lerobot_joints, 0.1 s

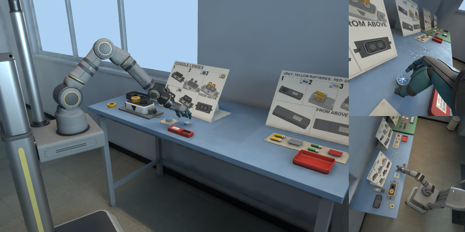R joints -6 38 -18 104 44 -7 21, 605 -102 43, 44 26 -86, 50 -87 0, 32, tips 12 9 104, 13 70 105, 5 36 62. Torso joints 507. Base. Camera -140 -1248 586, 48 80 -37, 85 -52 -2
{"j1.pos": -6.0, "j2.pos": 38.0, "j3.pos": -17.9, "j4.pos": 104.5, "j5.pos": 44.1, "j6.pos": -7.0, "j7.pos": 20.7, "grip.pos": 40, "thumb_x.pos": 12.4, "thumb_y.pos": 8.6, "thumb_z.pos": 104.4, "index_x.pos": 12.7, "index_y.pos": 70.2, "index_z.pos": 105.1, "middle_x.pos": 5.1, "middle_y.pos": 36.2, "middle_z.pos": 62.0, "t1.pos": 507.3, "forward.pos": 0.0, "left.pos": 0.0, "turn_left.pos": 0.0}

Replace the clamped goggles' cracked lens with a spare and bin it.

{"j1.pos": -14.2, "j2.pos": 28.3, "j3.pos": -20.1, "j4.pos": 118.3, "j5.pos": 46.1, "j6.pos": -11.6, "j7.pos": 20.0, "grip.pos": 41, "thumb_x.pos": 12.5, "thumb_y.pos": 7.9, "thumb_z.pos": 104.4, "index_x.pos": 12.7, "index_y.pos": 70.7, "index_z.pos": 105.1, "middle_x.pos": 5.1, "middle_y.pos": 36.2, "middle_z.pos": 62.1, "t1.pos": 507.2, "forward.pos": 0.3, "left.pos": 0.0, "turn_left.pos": 0.0}
